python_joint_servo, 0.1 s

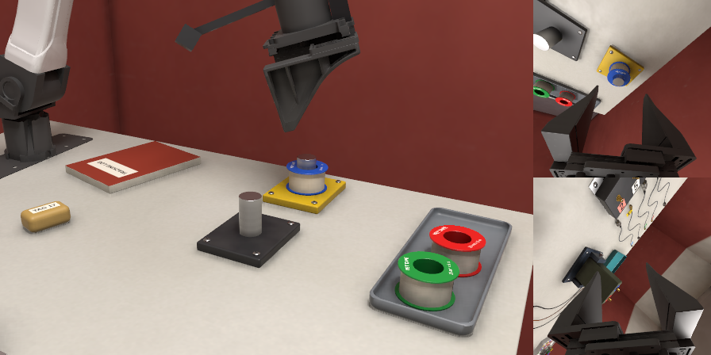R joints -39 -46 150 30 48 15, 284 -324 119, 83 19 -52, 23 74 64, 75. L joints -3 21 83 60 94 13, 452 324 103, 27 9 -96, -29 96 1, 74. Camera 674 -270 271, -36 86 -37, 92 39 1
right.servo_j([-0.684, -0.804, 2.626, 0.532, 0.836, 0.254])
right.gripper.move(0.075)
left.servo_j([-0.053, 0.368, 1.450, 1.048, 1.647, 0.229])
left.gripper.move(0.074)

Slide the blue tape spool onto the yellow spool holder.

left.servo_j([-0.053, 0.349, 1.443, 1.076, 1.647, 0.229])
